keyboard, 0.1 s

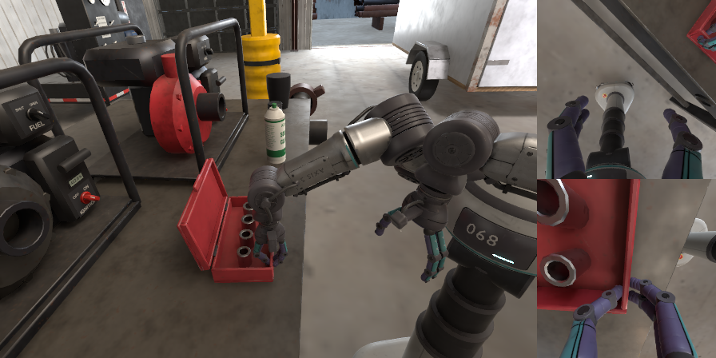R -15 436 378, 1 100 0, 99 -1 14, 3, tips 0 -8 96, 8 7 97, -8 5 97. L 178 311 280, -14 99 1, -47 -8 88, 76, tips 0 44 96, 8 -43 97, -8 -43 97. Camera 473, -3 54 84, 100 5 0

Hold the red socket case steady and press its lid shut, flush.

R> r11 x1 L> a8 f6 w2 e3 j3 x19 thumb 0 -2 0 index 0 4 0 middle 0 4 0
